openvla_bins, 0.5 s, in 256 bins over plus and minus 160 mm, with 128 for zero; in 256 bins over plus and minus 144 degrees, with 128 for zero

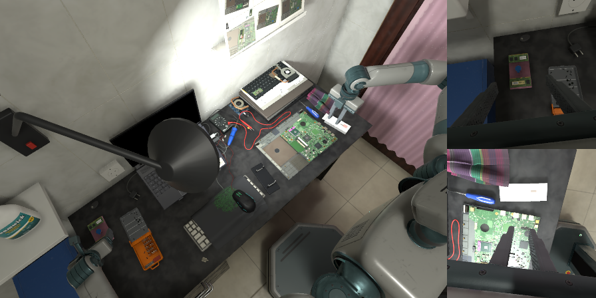R 504 -138 1175, 6 47 88, 64 66 -40, 30. L -480 352 981, -33 0 94, 77 -58 26, 100. Base. Camera 1131, -5 -47 -88

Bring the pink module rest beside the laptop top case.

128 128 128 128 128 128 61 94 123 197 133 125 131 175 128 128 128
